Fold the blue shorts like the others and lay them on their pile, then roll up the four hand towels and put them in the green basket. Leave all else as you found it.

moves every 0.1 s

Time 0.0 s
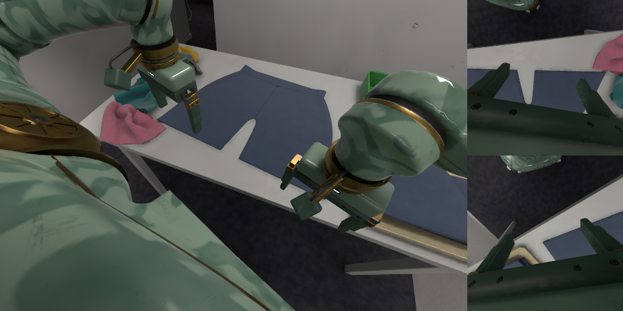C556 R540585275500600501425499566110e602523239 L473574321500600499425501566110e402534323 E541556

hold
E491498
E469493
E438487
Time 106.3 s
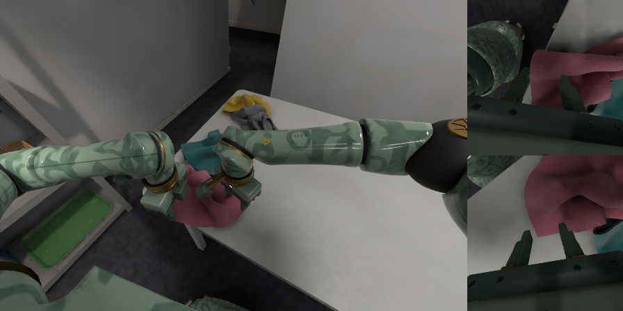C550 R505618304500600500429500571044e571544282 L466616298500600500527500596049e394571293 E518550

hold
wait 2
R500502499 L499502499
R500504500 L499505498
R500506500500499500500 L499509498
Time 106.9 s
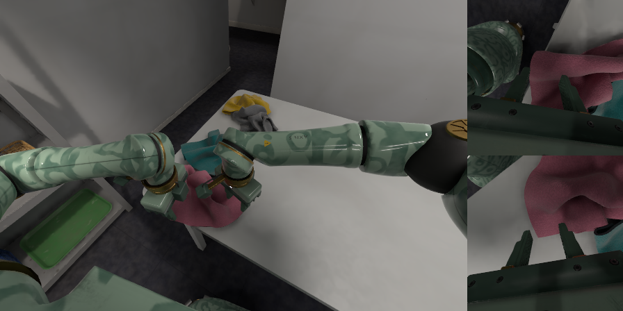C550 R505619304500600500429500571044e571544282 L466617297500600500527500596049e394571292 E518550

R499508499 L499512498500500501500
R499509499 L499514497
R499508500 L499513497
R500506500 L499510498501500500500
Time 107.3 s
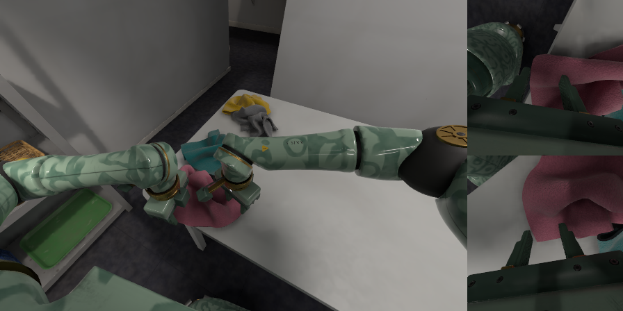C550 R505623304500600500429500570044e570547282 L466623297499600500527501596049e394574290 E518550

R500504500 L500507498
R500502500 L500503499
hold
hold
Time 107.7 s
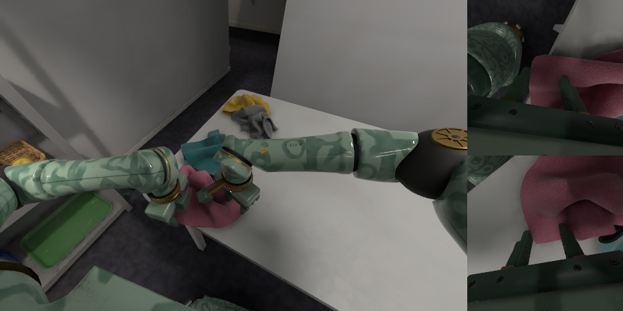C550 R505624304500600500429500570044e570547282 L466625296500600500527500596049e394575289 E518550

hold
R500500499 L500500499
R500501499 L500501499
R500502500 L500502500
R500502500 L500502500
R500502499
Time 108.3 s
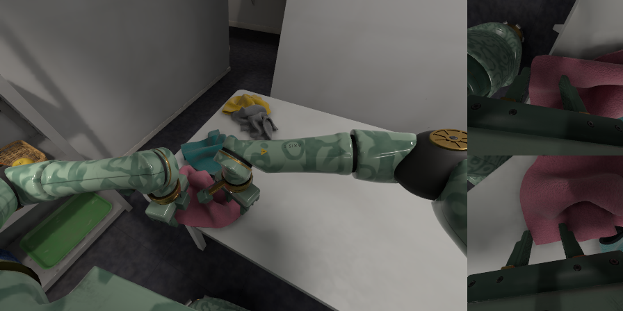C550 R505625304500600500429500570044e570548282 L465625296500600500527500596049e394576289 E518550

R500502499 L500502499
hold
R500501500 L500502500
R500502500
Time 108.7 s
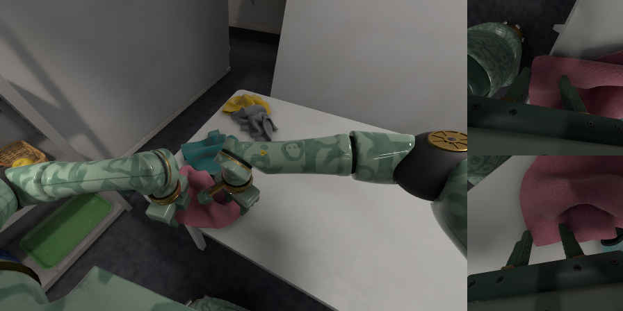C550 R505626304500600500429500570044e570548282 L465626296500600501527500596049e394576288 E518550

R500502500
R500502500500500501492 L500501499500500500492
L500502499
R500502500500500500500
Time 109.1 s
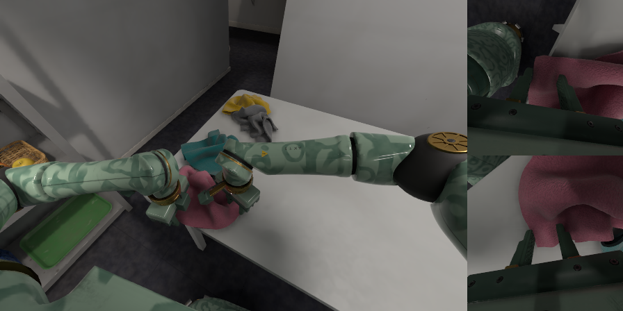C550 R505626304499600500429499570036e570549282 L466626296500600501527499596041e394576288 E518550

hold
R500501499500500500492 L500501499499500500491
hold
R500502499 L500502500
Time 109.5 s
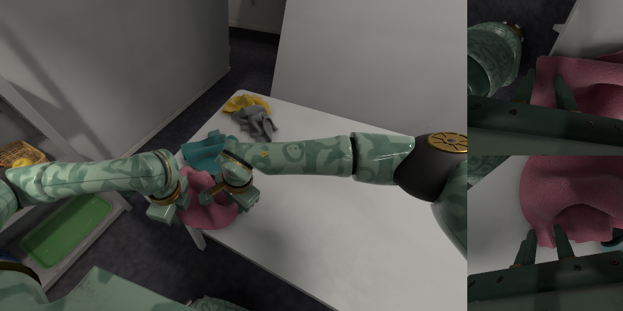C550 R505626304499600500429499570028e570549282 L466626296500600501527499596032e394576288 E518550

hold
R500502499499500499493 L500501499499501500492
hold
R501501500500500500500 L500502499
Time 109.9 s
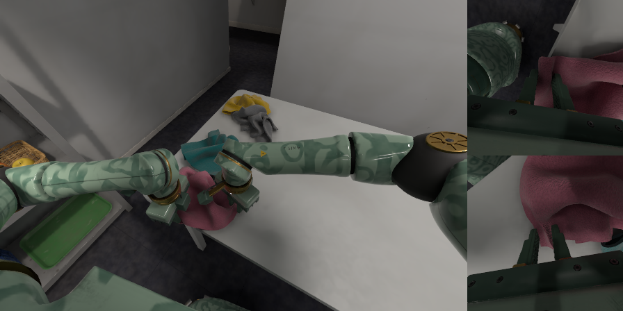C550 R505626304500600500429500570021e569549282 L466626296500600500527500596024e394576288 E518550

hold
R500502500500500500492 L500502499500500500492
R500502499
hold
hold
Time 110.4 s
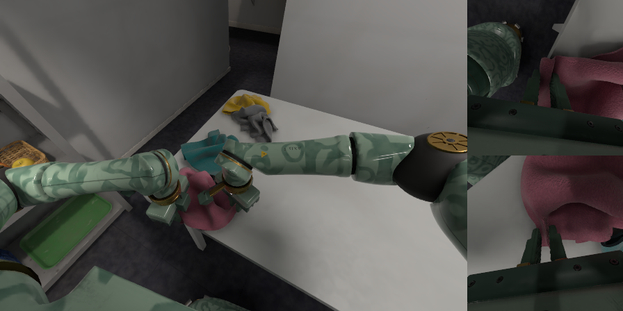C550 R505626304500600500429499570014e570549282 L466626297500600501527499596017e394576288 E518550

R500502499499500500495 L499502499499500500491
hold
R500502499500500500497 L500502499499500501497
hold
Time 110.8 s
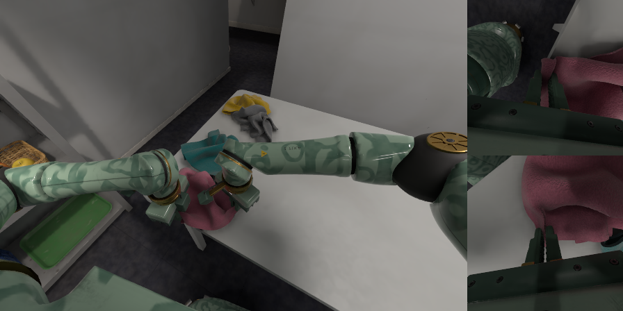C550 R505626304499600500429499570005e570549282 L466626296500600501527499596013e394576288 E518550

L500502499500500500494
hold
L499502499499500500494
R501501499499500500490 L499502499499500500494
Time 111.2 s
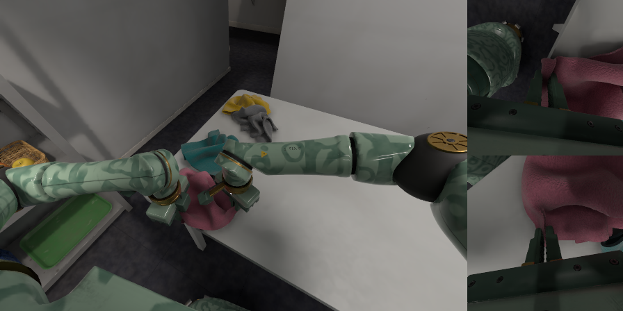C550 R505626304499600500429499570005e570549282 L466626296500600501527499596011e394576288 E518550

L500502500499500500495
R500502500
hold
hold
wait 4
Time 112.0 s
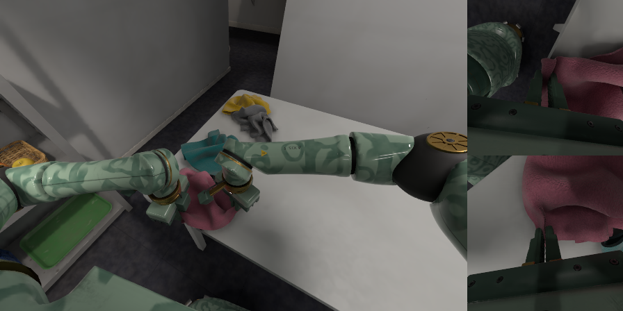C550 R505626304499600500429500570004e570549282 L466626296500600500527500596011e394576289 E518550

R501496499 L500495501
R502488499 L501487502
R503479499501503500500 L503479503
R506473497500507500500 L505473503
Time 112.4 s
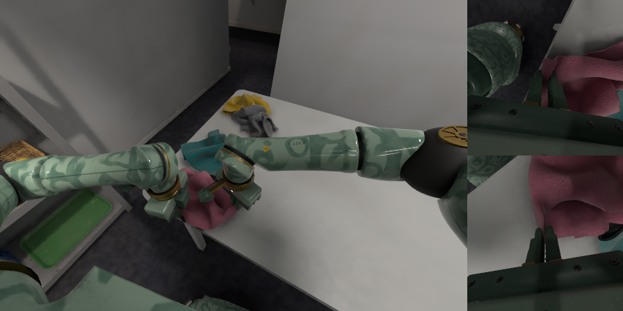C550 R506621304499600500430499571004e571546282 L466621297500600500527500596011e394573291 E518550

R510471494500511499500 L507472503
R513473492500513499500 L510473503
R515474491500514500500 L511473502
R518474490499514500500 L512474501
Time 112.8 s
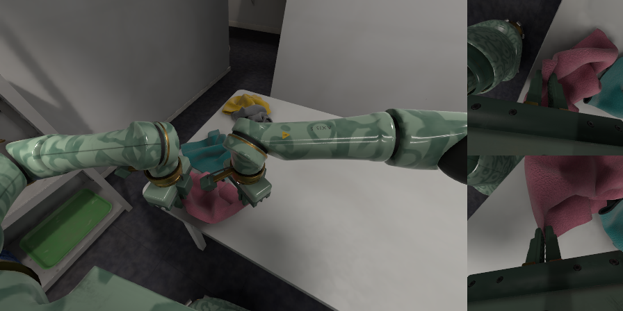C550 R511610301500600501443499582004e578538281 L470609299500600500527500596011e399567299 E518550

R520474489499514500500 L514475500500501500500
R522475488500514499500 L515475501
R522475489500514499500 L515475501
R522476490499514499500 L514475501
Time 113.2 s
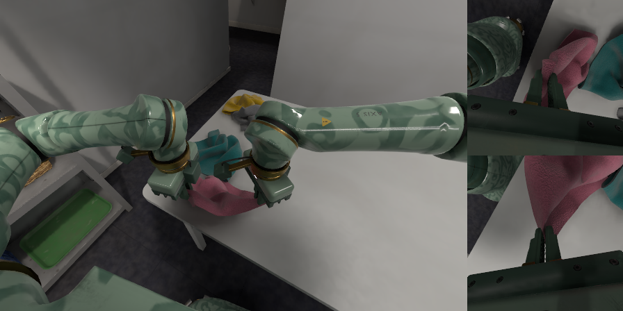C550 R520599296500600501461499592004e588532277 L476599299499600500528500596011e406560307 E518550

R521475491499514500500 L514475502e517484514
R520475493500514500500 L514475504
R517475496500514499500 L513475505
R514475499500514499500e512490492 L512474506
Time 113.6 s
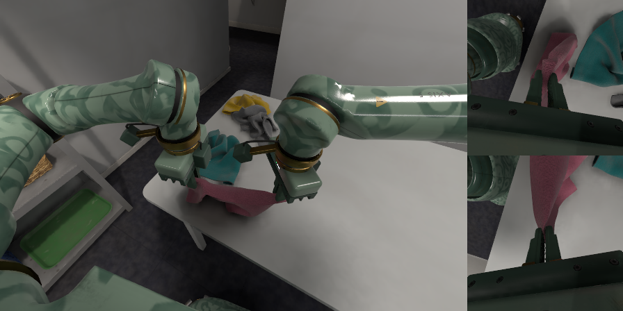C550 R528588293500600501481499598004e597526272 L482588301499600500528500596011e413552313 E518550

R512474503501511499500 L511473507501501499500
R511473504503508499500 L510473508503501498500
R510473505504506499500 L510473509504500498500e507473505
R510473506505506500500 L510473510504500499500
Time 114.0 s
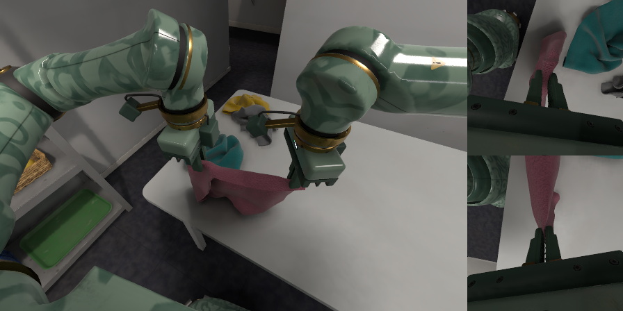C550 R533577295501600504494496600004e601520269 L486576304501600504529496596011e417541316 E518550

R511473507505506500500 L511473511505501499500
R511473507504506499500 L511473510505501498500
R510472507504505499500 L511472510505500498500e508476501
R511472508505505499500 L511472510504500498500e508472499
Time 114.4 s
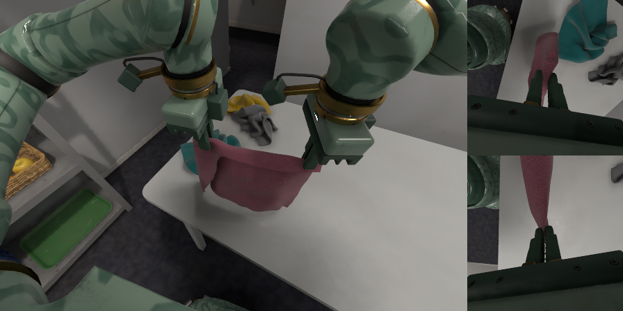C550 R538565298502599510502490599004e603513264 L491565309503599510529489595011e421531317 E518550

R512472508505506499500 L511472511504500499500e508475499
R512473508505506499500 L511472511505501499500e510481500
R512472509505506500500 L511472512505501498500e510482499
R512472509505506500500 L512472512505500498500e508477497
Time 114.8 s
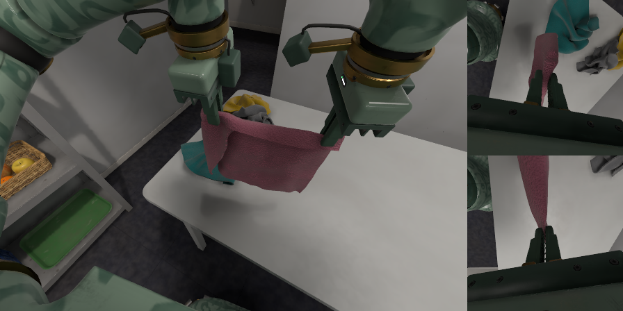C550 R543553301504598517510482598004e605506260 L496553314505599516530483594011e425522316 E518550

R512471509505506499500 L512471512505500498500e508474495
R512472509504506499500 L512471511505501499500e510479497
R512471510505506499500 L511471512505501498500
R513472511505505499500 L512472513505500498500
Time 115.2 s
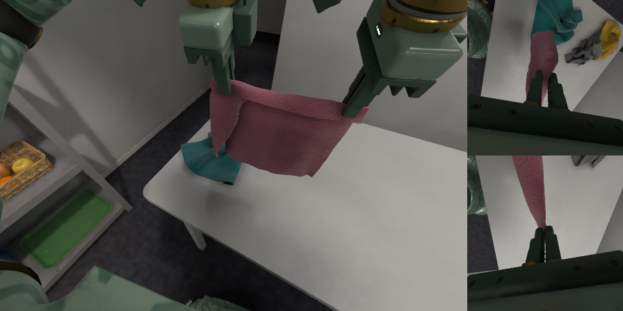C550 R548541306506597523518476595004e605500256 L501541319507597523530476592011e429512315 E518550

R513471511505505499500 L512471514505500499500e511477493
R513471511505506499500 L512471513505500499500
R513471511505506499500 L512470513505500498500
R513472511505506499500 L511472513505501498500
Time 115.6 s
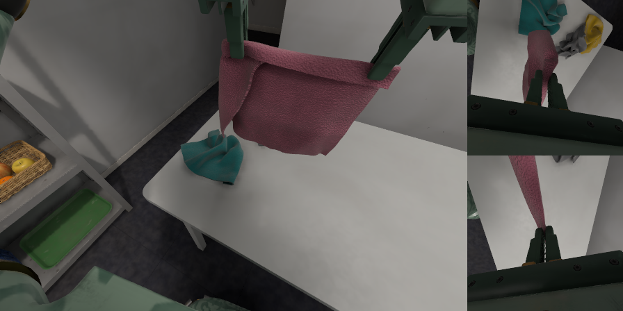C550 R554529310509595529525470592004e604494252 L506528325509595529529470591011e434504312 E518550

R510478509504505500500 L509477511
R507484506503503500500 L506484507503500499500
R504491503 L503492503
hold
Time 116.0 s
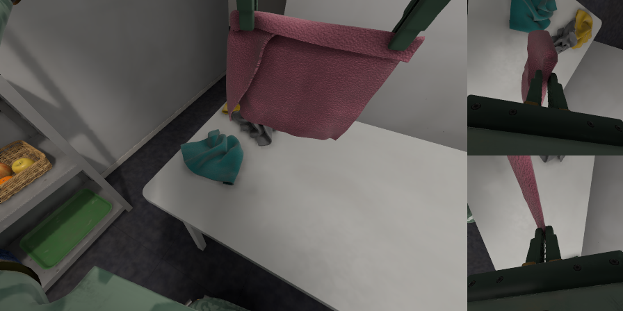C550 R557521313511594532529466589004e603491250 L509521329510594532529466589011e438501311 E518550

hold
hold
L500499500
hold
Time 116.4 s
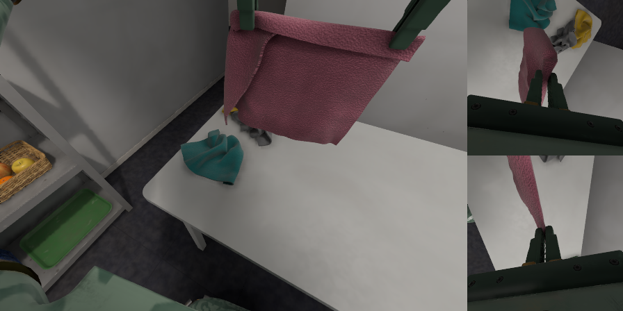C550 R557521313511594532529466589004e603491250 L509521329510594532529466589011e438501311 E518550

hold
hold
hold
hold
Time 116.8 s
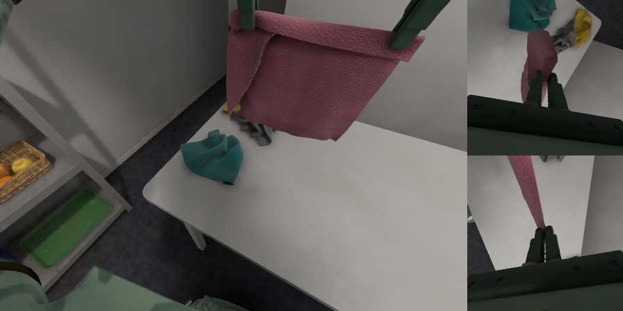C550 R557521313511594532529466589004e603491250 L509521329510594533529466589011e438501311 E518550

hold
hold
hold
hold
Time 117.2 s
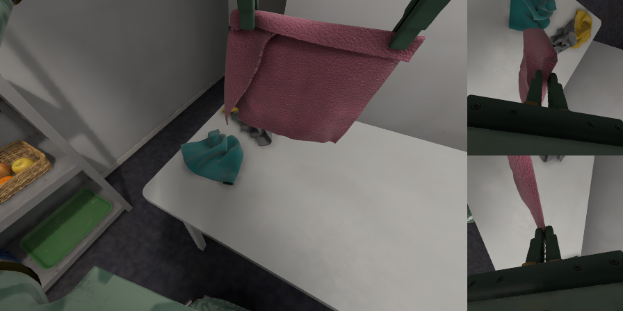C550 R557521313511594532529466589004e603491250 L509521329510594533529466589011e438501311 E518550

hold
hold
hold
hold
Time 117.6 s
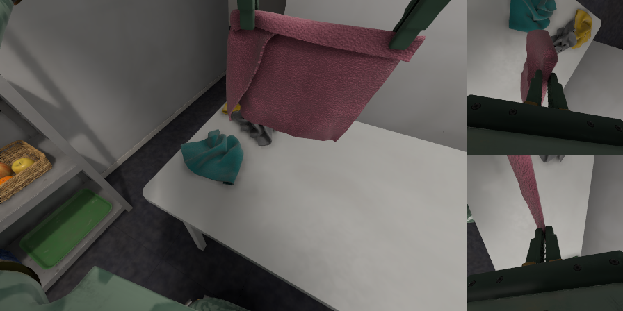C550 R557521313511594532529466589004e603491250 L509521329510594532529466589011e438501311 E518550

hold
hold
hold
hold
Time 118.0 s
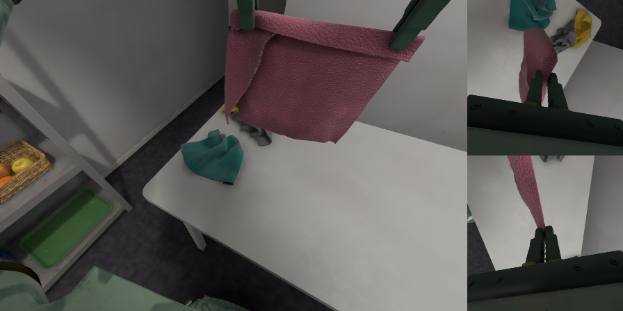C550 R557521313511594532529466589004e603491250 L509521329510594532529466589011e438501311 E518550

hold
hold
hold
hold
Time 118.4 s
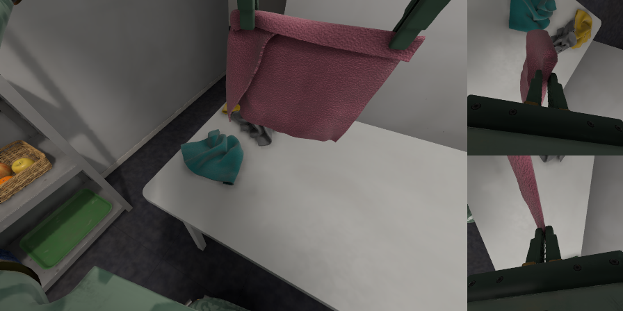C550 R557521313511594532529466589004e603491250 L509521329510594532529466589011e438501311 E518550

hold
hold
hold
hold
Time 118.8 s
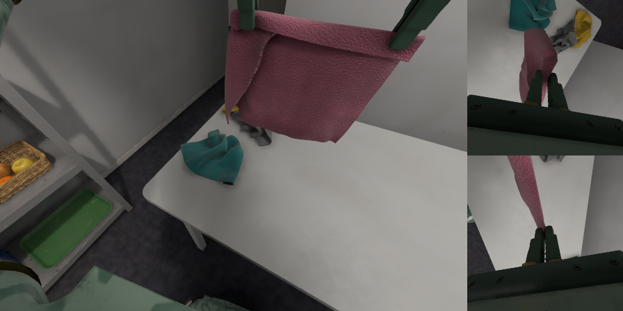C550 R557521313511594532529466589004e603491250 L509521329510594532529466589011e438501311 E518550

hold
hold
hold
hold
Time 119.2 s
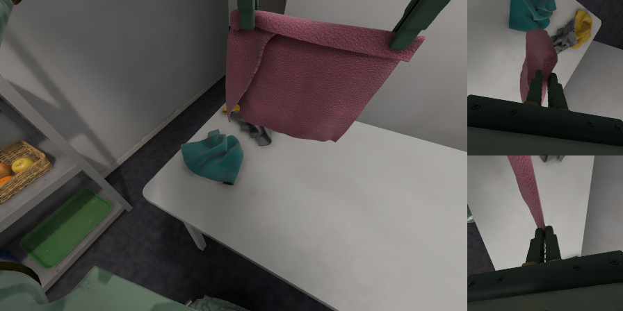C550 R557521313511594532529466589004e603491250 L509521329510594532529466589011e438501311 E518550

hold
hold
hold
hold
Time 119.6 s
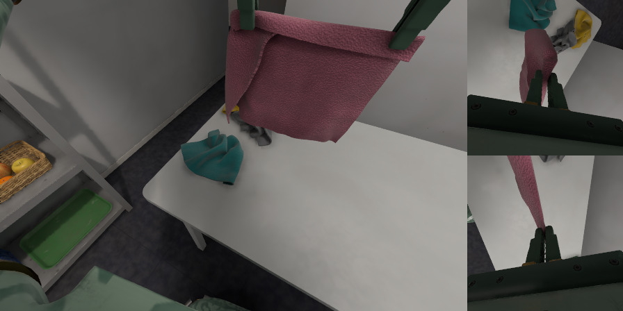C550 R557521313511594532529466589004e603491250 L509521329510594532529466589011e438501311 E518550

hold
hold
B500499498
B502492487
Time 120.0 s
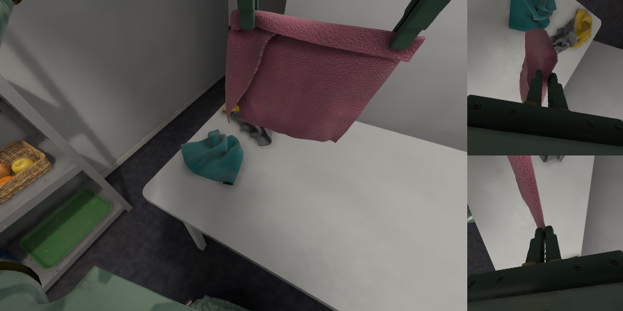C550 R557521313511594532529466589004e603491250 L509521329510594532529466589011e438501311 E518550

B504480470
B506469455
B507464448
B506467452
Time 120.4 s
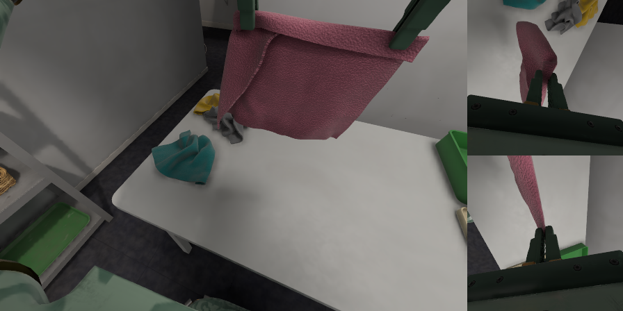C550 R557522313511594532529466589004e602491250 L509521329510594532529466589011e437501311 E518550

B505476465
R495498499500501499500 B502488483
hold
hold
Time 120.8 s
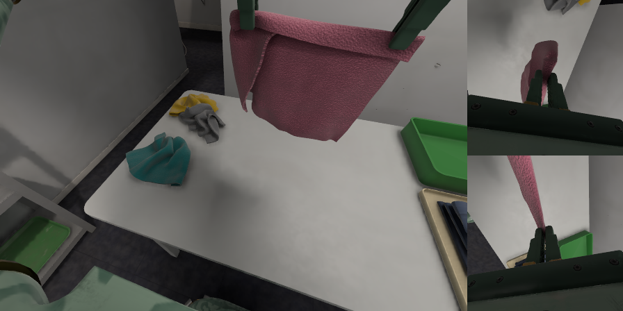C550 R557522313511594532529466589004e603491250 L509521329510594533529466589011e438501311 E518550

hold
hold
hold
hold
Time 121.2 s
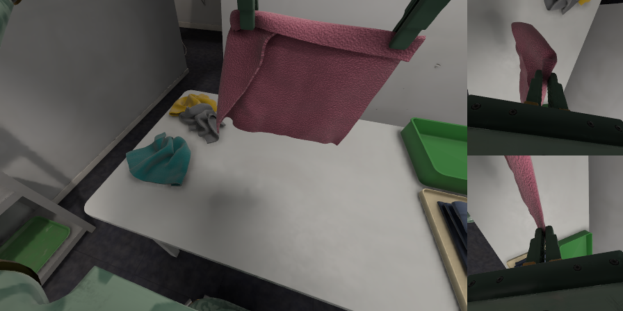C550 R557521313511594532529466589004e602491250 L509521329510594533529466589011e438501311 E518550

hold
hold
R500500499
hold
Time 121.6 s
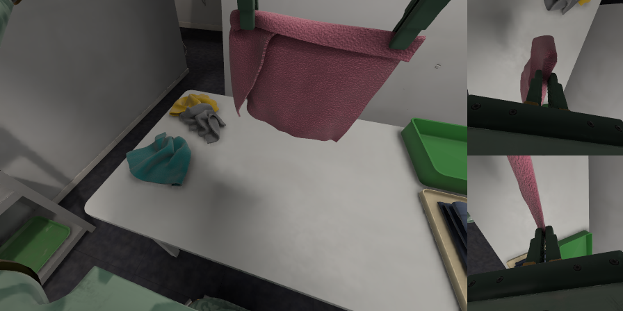C550 R557522313511594532529466589004e603491250 L509521329510594533529466589011e438501311 E518550

hold
hold
hold
hold
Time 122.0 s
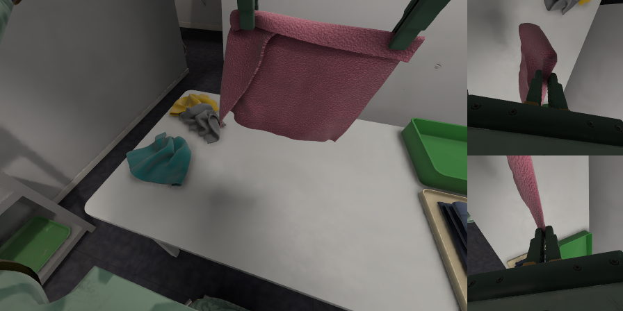C550 R557522313511594532529466589004e603491250 L509521329510594533529466589011e438501311 E518550

R502502498500498500500 L500502493500498500500
R505505496500495500500 L501506487500495500500
R508510494501492500500 L503510479501492500500
R510513493501490500500 L505512474501490500500
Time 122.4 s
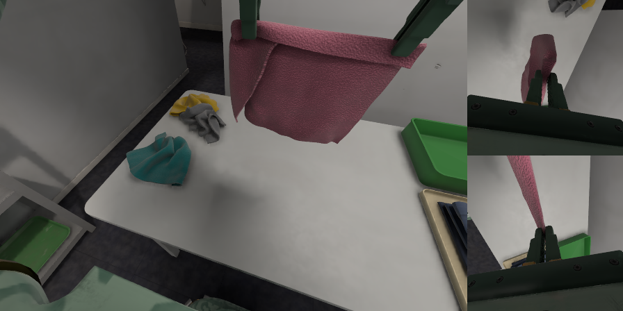C550 R559524312509594534523465591004e606493249 L510524324508594534523465591011e438499310 E518550

R511514493501489501500 L505513472501489500500
R511514494501489501500 L506514473500489500500
R510514495501488500500 L507515474500489500500
R510514496500488500500 L508514475500489500500
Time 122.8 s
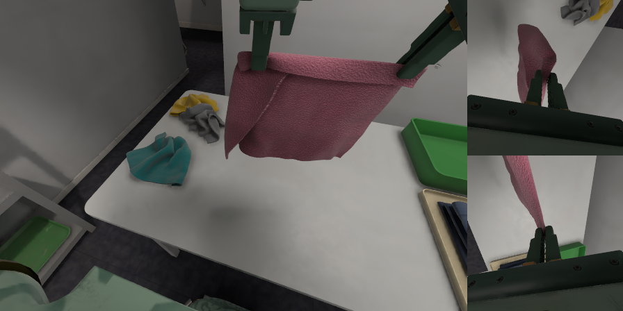C550 R563530310503593536507464593004e614499245 L513530313502593536507464593011e441493307 E518550

R510514496500489500500 L509514476500488500500
R510515497501489500500 L510514477500488500500
R510515498501488500500 L512514478500489500500e520492493
R510514499501488500500 L513514480500489499500e523494493
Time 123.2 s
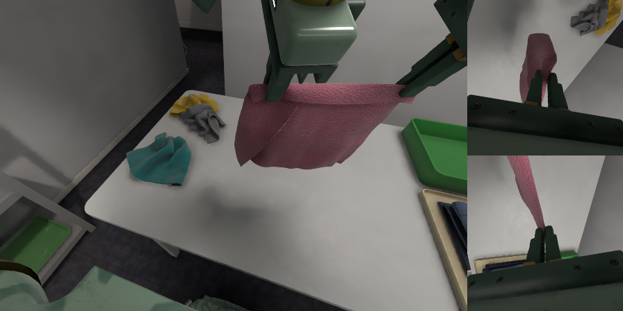C550 R568537309496593537492463593004e620506241 L517537303496593537491463592010e449489303 E518550

R509514499501488500500 L515515482501488500500e527495492
R508514500501488500500 L517515483501488500500e530494489
R509516502501487500500 L519515483501488500500e530495488
R510516504502486501500 L520516484501487500500
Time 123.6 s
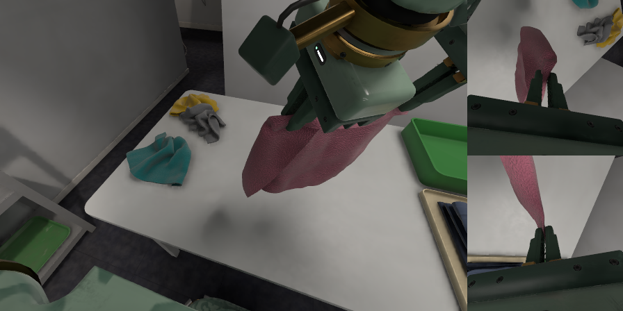C550 R572543310490592537475462589004e625512238 L524543296489592537475461589010e462486299 E518550

R511517506502486501500 L522517484501487500500
R512517507502487501500 L523517484501487500500
R512517507501487501500 L522516484502487500500
R512516507501487501500 L521515485502487500500
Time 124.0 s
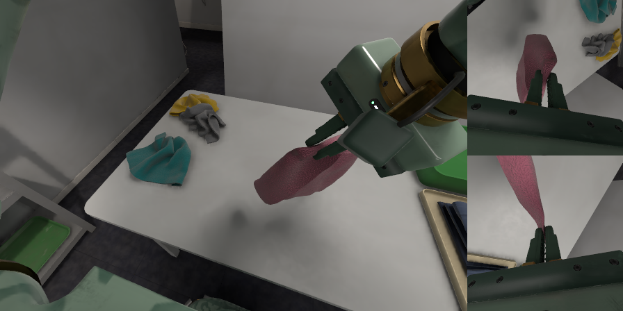C550 R577551313481591536459459581004e628518236 L534551290480591536458459581010e476486291 E518550

R511515507502487501500 L520515486501488500500
R509514507502487501500 L520514487501488500500
R506512506502487500500 L518512488501487500500e526512489
R504510504500487498500 L516510489500488498500e520515496
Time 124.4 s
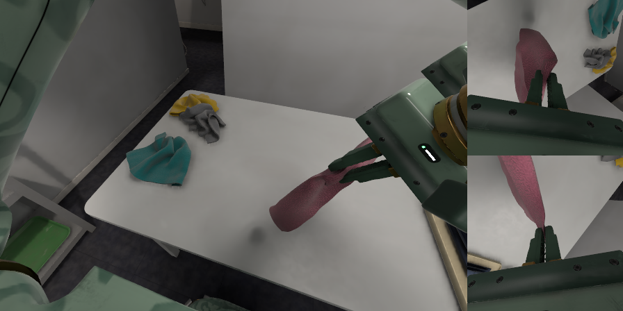C550 R581557316473590534444457571004e629523236 L542557284473590534444457571010e489489284 E518550

R504509501497489494500 L515510490496490494500e510513504
R503508500493491490500 L516509490493491489500e501510510
R503506500492493487500 L516507490492492487500
R503506500492493486500 L516506491492493486500
